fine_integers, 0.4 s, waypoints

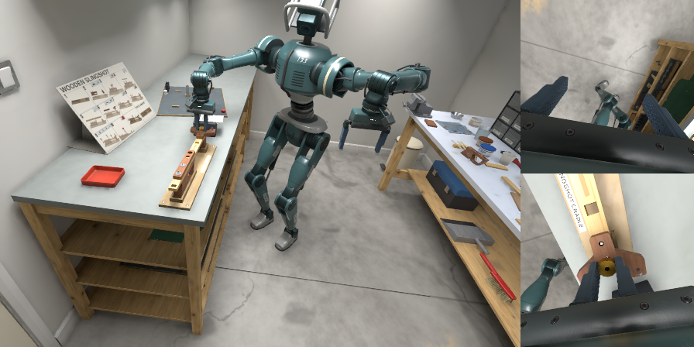R 561 -74 124, 0 1 -100, 63 -77 -1, 23. L 353 535 268, -1 0 -100, 71 -71 -1, 110. Base. Camera 1158 855 690, -60 -55 -58, -73 68 10
56122,-7434,12359,-29501,-10564,-22,2313,35267,53526,26774,-28959,-11982,100,11000,0,0,0

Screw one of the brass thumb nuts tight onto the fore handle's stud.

56114,-7457,12337,-31160,3626,-43,1373,35267,53562,26780,-28960,-11982,97,11000,9,-11,0
